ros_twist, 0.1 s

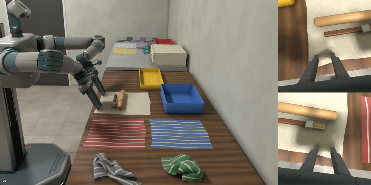R 554 -193 17, 47 0 -88, -1 -100 0, 40. L 557 23 17, 47 0 -88, -1 -100 0, 40. Base. Camera 754 -1606 676, 2 93 -37, 100 -2 2

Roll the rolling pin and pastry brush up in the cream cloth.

right_twist: {linear: {x: 0.001, y: 0.015, z: 0.000}, angular: {x: 0.00, y: -0.02, z: 0.00}}
right_gripper: {position: 0.038}
left_twist: {linear: {x: 0.001, y: -0.012, z: 0.000}, angular: {x: -0.02, y: -0.01, z: 0.00}}
left_gripper: {position: 0.039}
cmd_vel: {linear: {x: 0.000, y: 0.000}, angular: {z: 0.00}}
